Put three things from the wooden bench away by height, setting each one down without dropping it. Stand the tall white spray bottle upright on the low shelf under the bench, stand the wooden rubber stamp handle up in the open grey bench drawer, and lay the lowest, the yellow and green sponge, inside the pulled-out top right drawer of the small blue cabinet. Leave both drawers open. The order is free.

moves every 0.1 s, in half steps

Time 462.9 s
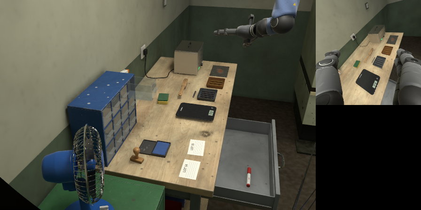C530 R599626637466542584592533520152t500408677i515590678m485590678e648488595

R502498497t500501500i500499500m500499500
R490504486497496498500t500509500i500491500m500491500e503498492
R475514470493490493500t500512500i500488500m500488500e503498495
R457526450489482487500t500511499i500489499m500489499e496502517
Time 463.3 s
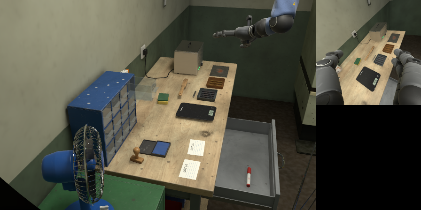C530 R595628634464546581592531524139t500418677i515580679m485580679e649488593

R442538437486476482500t500508499i500490499m500490499e488510541
R436546432484472481500t500506500i500489500m500489500e482516549
R431548428484470481500t500506500i500488500m500488500e476520551
R432548427486468482500t500506500i500488500m500488500e471524548
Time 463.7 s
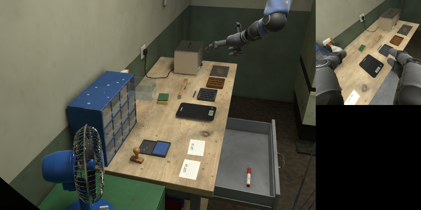C530 R581638620457559568590521538117t500427677i515566678m485566678e645490600

R432548427487468484500t500507500i500488500m500488500e466528544
R432550427490468483500t500508500i500488500m500488500e458540551
R432550427492466484500t500509500i500488500m500488500e451550561
R432552430492466487500t500509500i500488500m500488500e442566581
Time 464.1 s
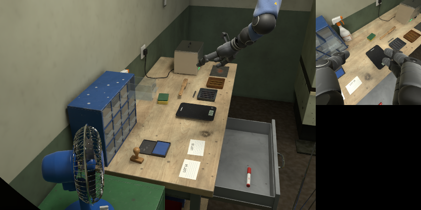C530 R568648607452567556583514554096t500435677i515553678m485553678e637498608

R432552430492466487500t500509500i500495500m500495500e436574582
R431554431494466488500t500509500i500495500m500495500
R432552430495466489500t500510500i500496500m500496500
R433554425497466490500t500510500
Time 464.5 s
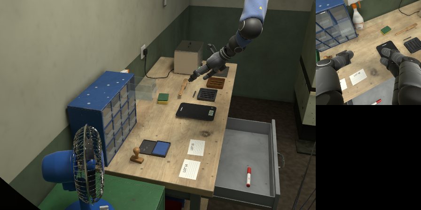C530 R551661591447575540567509573075t500448677i515545678m485545678e625511618

R433554425499464492500t500502500i500497500m500497500
R434556431499464494500t500510499i500490499m500490499e458556504
R431558431501464496500t500503500i500498500m500498500e451576524
R432558430501466496500t500512498i500493499m500493499e446592538
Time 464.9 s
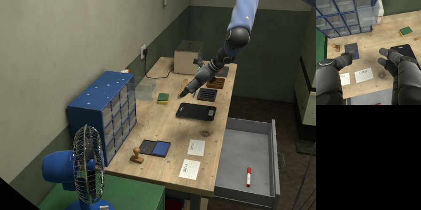C530 R537674576443578527548505587061t500456676i515539678m485539678e616523618

R434558434500466497500t500499500i500505500m500505500e449592537
R433558432500464500500e451600538
R433558432502464501500e456594527
R434560431503464502500e456606530
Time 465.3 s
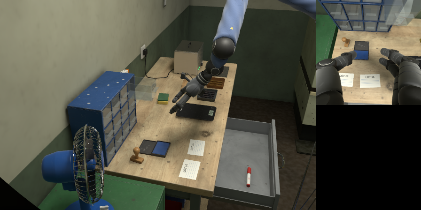C530 R522686563440578514526502597066t500455676i515543678m485543678e606542623

R434560431502464504500e460606528
R436564435501466506500e467594516
R433560435500466507500e470598515
R433560435500466507500e472604519
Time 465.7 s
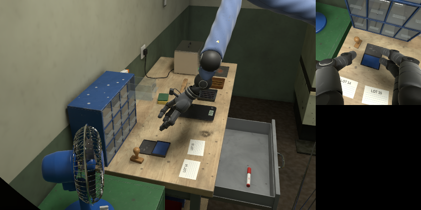C530 R508700549436577501502501600066t500455676i515544678m485544678e598561625

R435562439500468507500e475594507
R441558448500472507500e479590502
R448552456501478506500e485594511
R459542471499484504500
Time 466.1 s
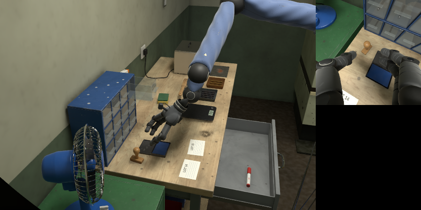C530 R495712539435575490485499599066t500455676i515544678m485544678e594579625

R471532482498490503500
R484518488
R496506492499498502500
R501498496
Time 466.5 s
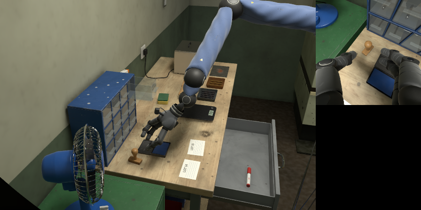C530 R492715537434574488482500598066t500455676i515544678m485544678e593585625

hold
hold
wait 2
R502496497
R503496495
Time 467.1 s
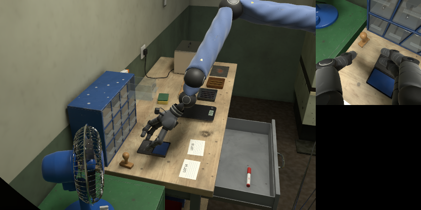C530 R492715537434574488482500598066t500455676i515544678m485544678e593585625

hold
hold
hold
R488492489
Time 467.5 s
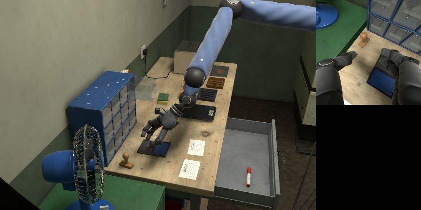C530 R492715537434574488482500598066t500455676i515544678m485544678e593585625

R476488483
R466488478
R465494477
R464500474
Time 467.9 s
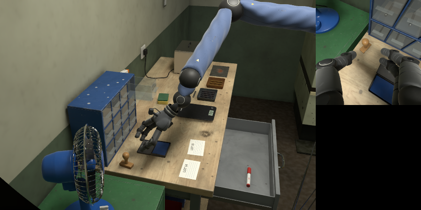C530 R485713532434574488481500598066t500455676i515544678m485544678e592586620

R466504476500502500500
R474506481
R480506486
hold
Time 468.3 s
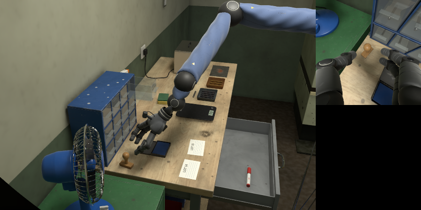C530 R479715529434574488482500598066t500455676i515544678m485544678e590589614

hold
hold
R502498497
R500500497t500504500i500496500m500496500
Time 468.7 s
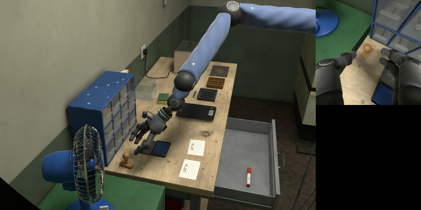C530 R479715529434574488482500598066t500455676i515544678m485544678e590590614

R489510495t500505500
R480522493i500495500m500495500
R474530491t500505500i500496500m500496500e493554483
R471530492t500505500i500496500m500496500e494568491
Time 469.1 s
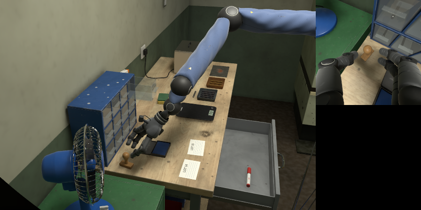C530 R475720528434574488482500598057t500460676i515539678m485539678e589595611

R470532494t500505500i500496500m500496500e495568489
R472530495t500505500i500496500m500496500e497554480
R477522494t500505500i500496500m500496500e497538476
R487518494t500505500i500496500m500496500e498528482
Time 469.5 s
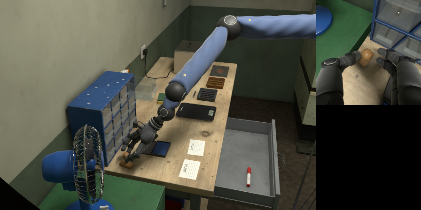C530 R469727527434574488482500598044t500467676i515534678m485534678e589605608

R493506495t500505500i500496500m500496500
Rt500505500i500496500m500496500
Rt500505500i500496500m500496500
Rt500504500i500496500m500496500
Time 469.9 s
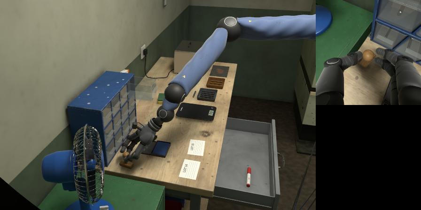C530 R468727527434574488482500598034t500473676i515529678m485529678e589606607

Rt500505500i500496500m500496500
R501498498t500504500i500496500m500496500
Rt500504500i500496500m500496500
Rt500504500i500496500m500496500
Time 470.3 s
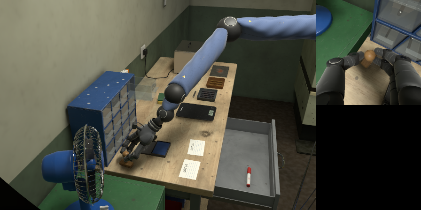C530 R468727527434574488482500598025t500477676i515525678m485525678e589606607

Rt500504500i500496500m500496500
Rt500499500i500501500m500496500
Rm500496500
Rt500503499i500498500m500499500
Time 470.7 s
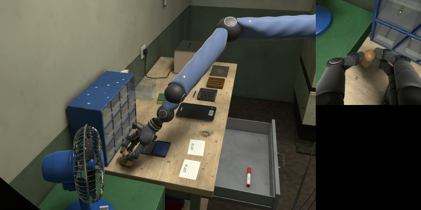C530 R468727527434574488482500598024t500477677i515525678m485521678e589606607

Rt500509497i500494499m500498499
hold
R503494500t500507498m500497499
R504474498t500507498i500494498m500495498
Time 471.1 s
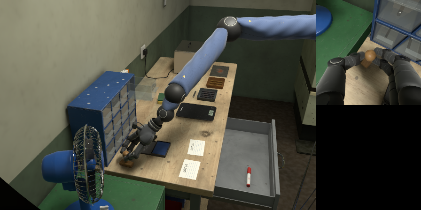C530 R468727527434574488482500598020t500480676i515525678m485522678e589606607

R508452499t500507498i500493498
R527438497t500508497i500492497m500494498
R552440496
R580452495t500509497i500491497m500493498
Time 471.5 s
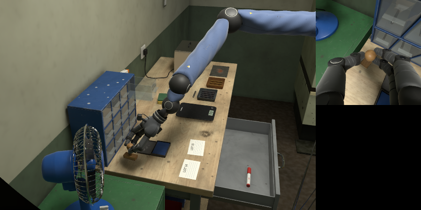C530 R475715527434574488482500598020t500481676i515524678m485522677e589597612

R600468495500498500500t500510497
R609484495i500490497m500492497
R611494496
R611500496
